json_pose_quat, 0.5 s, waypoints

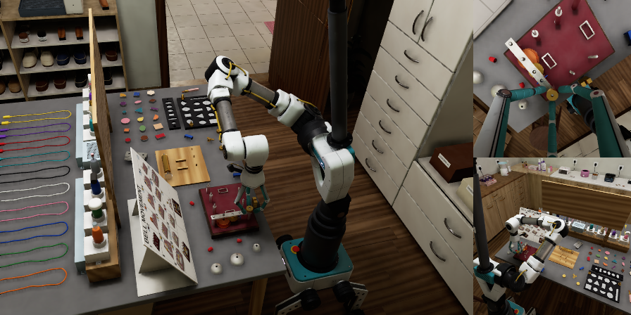R 390 51 86, -1 0 -100, -93 -37 1, 30, tips 0 -22 200, 19 11 199, -19 11 199. Base. Camera 758 982 1228, -23 -71 -67, -96 26 6
{"arm": {"position": [0.390, 0.051, 0.086], "rotation": [0.004, 0.829, -0.560, -0.004], "gripper": 0.030, "thumb": [0.000, -0.022, 0.200], "index": [0.019, 0.011, 0.199], "middle": [-0.019, 0.011, 0.199]}, "base": [0.000, 0.000, 0.000]}

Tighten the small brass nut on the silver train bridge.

{"arm": {"position": [0.390, 0.051, 0.085], "rotation": [0.007, 1.000, -0.013, -0.007], "index": [0.018, 0.010, 0.199]}}
